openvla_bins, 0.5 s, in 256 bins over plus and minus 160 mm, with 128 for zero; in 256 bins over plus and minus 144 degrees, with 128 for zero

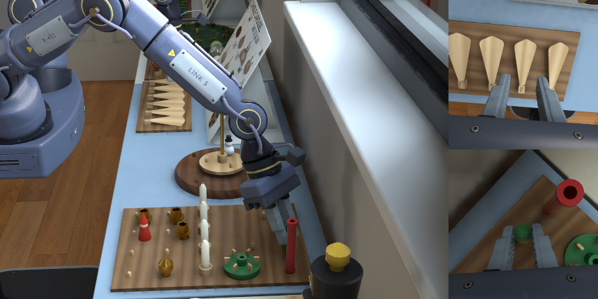R 115 154 1240, 34 93 16, -63 35 -69, 20. L -140 -198 1797, 1 90 44, 6 44 -89, 30. Base. Camera 743, -1 -90 -44

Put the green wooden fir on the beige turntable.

126 121 132 128 124 126 37 128 128 128 128 128 128 70 128 128 128
